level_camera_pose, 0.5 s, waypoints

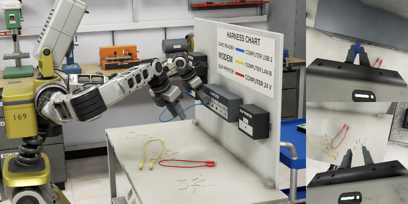R 71 440 1512, 42 85 32, 60 0 -80, 31. L 203 504 1930, 48 87 9, 24 -3 -97, 15. Base. Camera 1514, -1 25 97, 100 4 0
R518610628542585532560500420031 L551626733548587509524497403015 B500500500

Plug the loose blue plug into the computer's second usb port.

L550626733549586510525497403000
